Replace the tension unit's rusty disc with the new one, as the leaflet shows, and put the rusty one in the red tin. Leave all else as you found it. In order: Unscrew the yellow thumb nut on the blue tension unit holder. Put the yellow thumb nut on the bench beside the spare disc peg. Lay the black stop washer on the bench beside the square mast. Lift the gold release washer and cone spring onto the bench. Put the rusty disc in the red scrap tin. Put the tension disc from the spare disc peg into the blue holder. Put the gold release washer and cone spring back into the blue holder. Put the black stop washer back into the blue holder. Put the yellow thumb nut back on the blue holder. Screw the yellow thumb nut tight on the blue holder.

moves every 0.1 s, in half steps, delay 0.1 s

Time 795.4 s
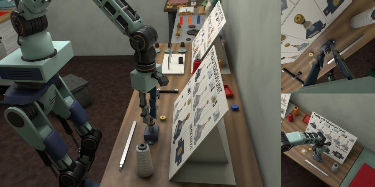C532 R497641443500600500441500419023e438515475

hold
hold
hold
R500498500
R500492500
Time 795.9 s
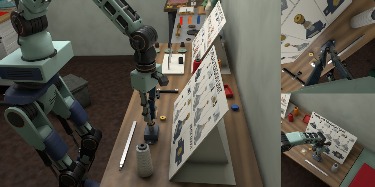C532 R497641443500600500441500419017e438515475

R500484500
R500476500
R498470491
R492470476
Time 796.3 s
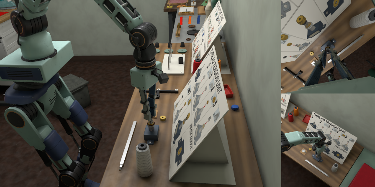C532 R497637443500600500441500419017e436512476

R481478454
R472490431e477508465
R466508421
R467528422
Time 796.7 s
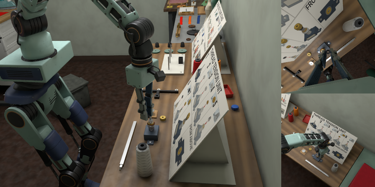C532 R493633431500600500441500419017e432514469

R476552438
R484574462
R491584482
R497580492
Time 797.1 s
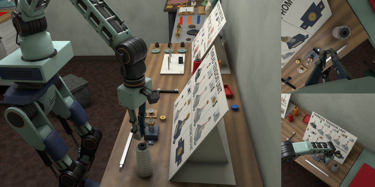C532 R488646420500600501441501419017e434524461

R499564498
R500544500
R501526502
R501516502
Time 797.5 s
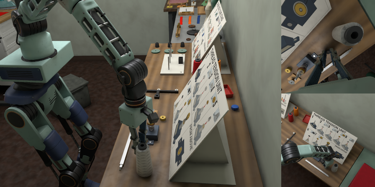C532 R488658419500600500441500419017e437530459

R500508500
R500504500
hold
hold
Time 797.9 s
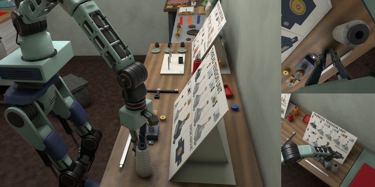C532 R488659419500600500441500419017e437530459

R500502500
R500498500500500500510
R500498500500500500508
hold
hold
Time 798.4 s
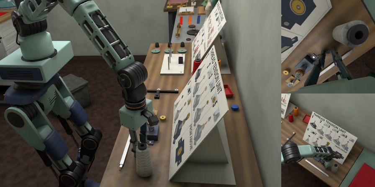C532 R488659419500600500441500419025e437530459

R500498500
R500490500
R500476500
R500452500
R501432502
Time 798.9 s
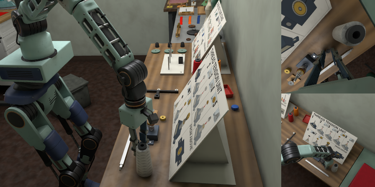C532 R488655419500600500441500419025e435527460

R506416511
R511412524
R521430549
R530456570
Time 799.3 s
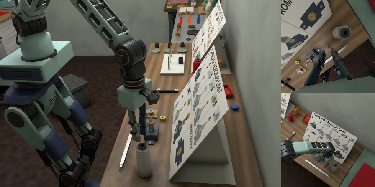C532 R490638423501600500441500419025e432516467

R534482582
R534504579
R526530558
R514546532e520520497
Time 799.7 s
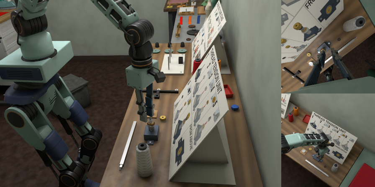C532 R497635440500600500441500419025e437513475

R505544514
R502530503
R500520500
R500516500
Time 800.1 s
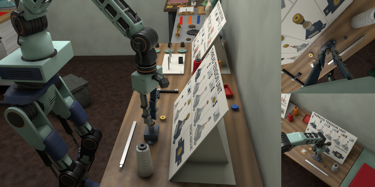C532 R498644443500600500441500419025e439517473

hold
hold
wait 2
R500500500500500500490
hold
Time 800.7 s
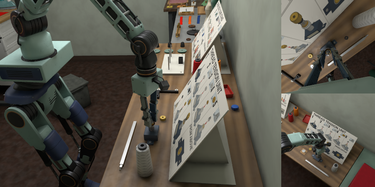C532 R498645443500600500441500419025e439517473

hold
hold
hold
hold
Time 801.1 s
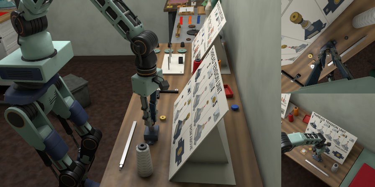C532 R498645443500600500441500419021e439517473

R500500500500500500490
R500494500
R500488500
R500478500
R500470500
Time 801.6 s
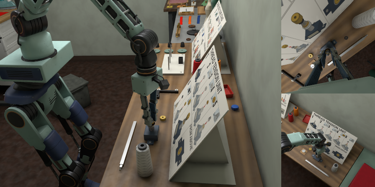C532 R498643443500600500441500419021e438516474

R500466500
R500464497
R506468481
R513472460
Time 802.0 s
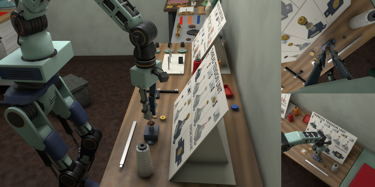C532 R498636442500600500441500419021e436513475

R520494436
R525516419
R522552429
R514578452
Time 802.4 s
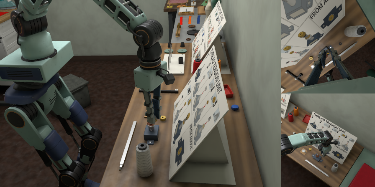C532 R502636428500600501441500419021e440524467

R508590477
R503586490
R502568499
R501546502
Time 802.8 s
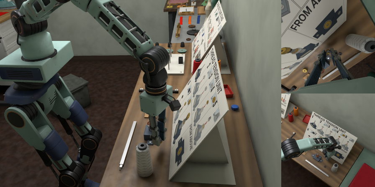C532 R504654423500600500441500419021e444535463

R500524503
R498514501
hold
R500502500
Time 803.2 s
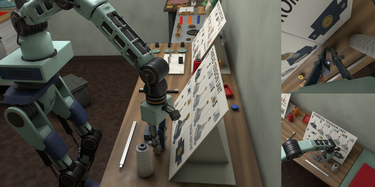C532 R504659423500600500441500419021e445537463

hold
hold
R500500500
R500498500500500500517
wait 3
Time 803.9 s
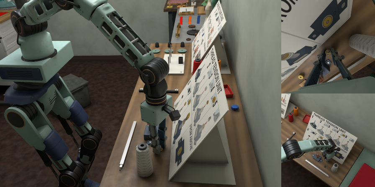C532 R504659423500600500441500419033e445537463

R500498500
R500490500
R500474500
R500450500
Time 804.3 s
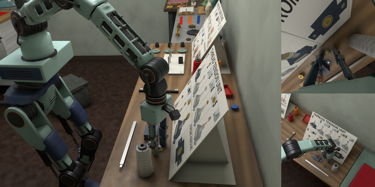C532 R504657423500600500441500419038e444535463

R500428503
R498412511
R493410525
R485432551e474438529
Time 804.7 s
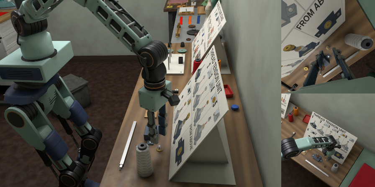C532 R503641425501600500441500419038e440524467

R478462571
R476498575
R480524564
R487546540
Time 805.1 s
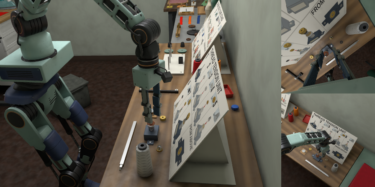C532 R499636439501600499441500419038e437514474

R496552515501500502500
R498542501
R500526500
R500512500
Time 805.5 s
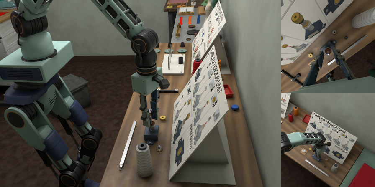C532 R498645443500600500441500419038e440518473

hold
hold
hold
R500498500500500500483
hold
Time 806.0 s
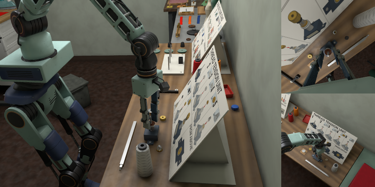C532 R498646443500600500441500419038e440518473

R500500500
hold
hold
hold
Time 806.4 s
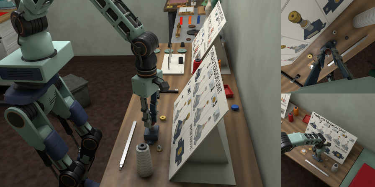C532 R498646443500600500441500419027e440518473

R500498500
R500490500500500500490
R500480500
R500470500
R500466500
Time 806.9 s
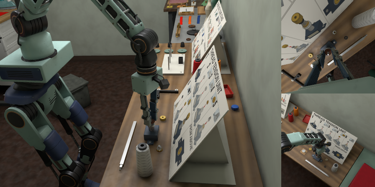C532 R498642443500600500441500419027e438516474

R500462500
R503466510
R510470527500498500500
R519480553499492496500
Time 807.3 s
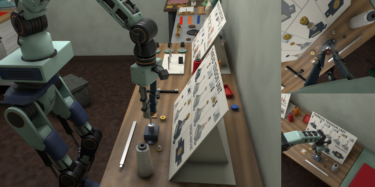C532 R499634445500600500441500419027e436512477

R529488576496484488500
R533494588492476483500
R535496594493472480500
R535500594495472479500
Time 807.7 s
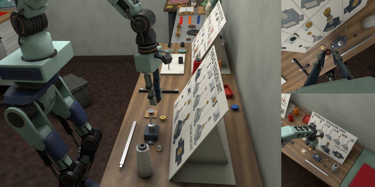C532 R505633464512599496456502410027e435505486

R536500593495472479500
R536500593493472480500
R534498589493472480500
R529500583494476482500
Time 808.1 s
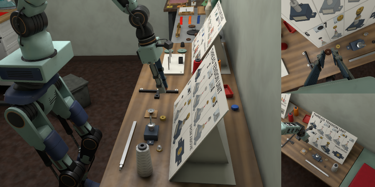C532 R513633484528596495476502403027e435501495

R526498573495482484500
R528500569495490486500
R535500571496496488500
R549500573496502491500
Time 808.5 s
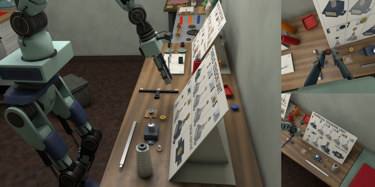C532 R519633499538592495485501401027e437500506

R565500571496512495500
R581500559499518498500
R595500541500518500500
R601500519500518500500e553554525
